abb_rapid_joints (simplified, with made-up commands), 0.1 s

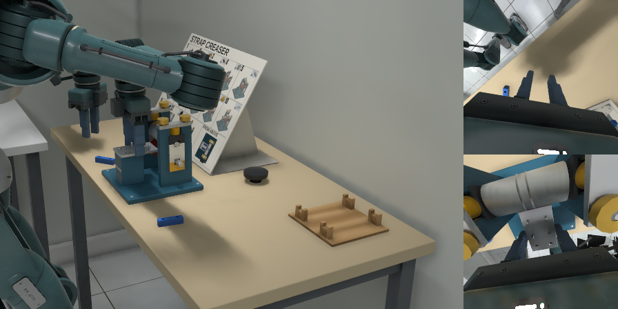R joints 73 33 -92 130 -108 91 97, 294 -80 96, 1 -1 -100, -1 -100 1, 55. L joints 82 59 -114 137 -115 73 -148, 275 206 49, -1 0 -100, 77 64 -1, 30. Torso joints 430. Base. Camera -147 -1340 576, 45 82 -35, 88 -48 1
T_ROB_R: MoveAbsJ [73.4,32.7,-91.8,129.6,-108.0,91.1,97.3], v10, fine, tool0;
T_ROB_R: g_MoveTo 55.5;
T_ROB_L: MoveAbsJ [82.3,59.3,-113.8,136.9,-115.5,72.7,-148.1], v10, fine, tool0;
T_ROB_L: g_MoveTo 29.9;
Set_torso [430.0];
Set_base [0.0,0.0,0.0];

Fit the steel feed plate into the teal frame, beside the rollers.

T_ROB_R: g_MoveTo 69.4;
